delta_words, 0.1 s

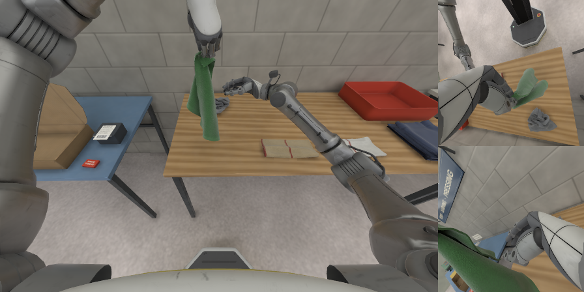R 35 316 593, -96 25 -10, -10 -1 99, 21, tips 16 33 134, 25 69 135, 7 70 135, -11 70 131. L -53 142 521, -13 72 68, -47 -65 60, 0, tips 18 -47 132, 19 -64 136, 6 -60 135, -11 -55 131. Base. Head 0 49. Camera 622, 0 75 66, 100 0 0

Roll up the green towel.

R left 14 up 34 near 1 tipnear 1 ccw 5 tipleft 4 open 1t500499500i500500500m500500500r500500500 L right 0t503473486i502523490m500510495r500499500 B500500500
